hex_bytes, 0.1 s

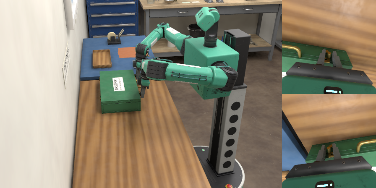R -36 997 2089, -17 99 -2, 13 0 -99, 24. L -2 996 1815, -17 99 -1, 12 1 -99, 24. Base. Camera 1064, 0 48 88, 100 1 0

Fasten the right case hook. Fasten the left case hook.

800800800800800800C82800800800800800800C81800800800
